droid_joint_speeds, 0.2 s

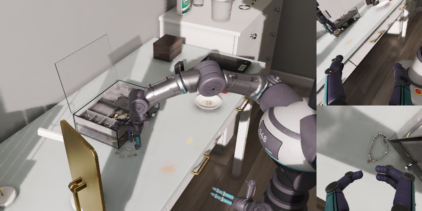R joints 119 -6 -16 55 17 -60 75, 470 -203 50, 10 -5 -99, 9 -99 6, 19, tips 0 -15 84, 8 15 85, -8 15 85. L joints 130 57 23 132 23 -19 -67, 260 80 53, 10 -89 -45, -89 11 -44, 83, tips 0 50 96, 8 -49 97, -8 -49 97. Torso joints 171. Camera 608 676 809, -20 -80 -56, -97 25 -1

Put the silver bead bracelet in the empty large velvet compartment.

[0.04, 0.05, 0.15, 0.56, 0.01, 0.44, -0.37, 0.81, 0.000, -0.003, 0.000, 0.000, -0.001, 0.000, 0.000, 0.000, 0.000, 0.00, 0.00, 0.00, 0.00, 0.00, 0.00, 0.00, 0.00, 0.000, 0.000, 0.000, 0.000, 0.000, 0.000, 0.000, 0.000, 0.000, 0.000]
